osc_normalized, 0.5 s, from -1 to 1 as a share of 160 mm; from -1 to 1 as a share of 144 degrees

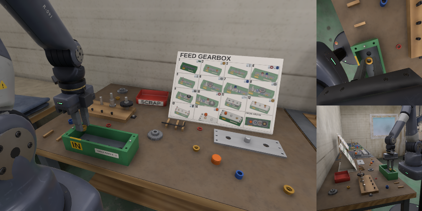R 321 74 86, 0 0 -100, 100 0 0, 21. Base. Camera -19 -273 394, 85 24 -48, 28 -96 2

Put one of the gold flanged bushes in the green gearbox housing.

[0.002, 0.001, -0.277, 0.000, 0.000, 0.000, 1.00, 0.000, 0.000, 0.000]
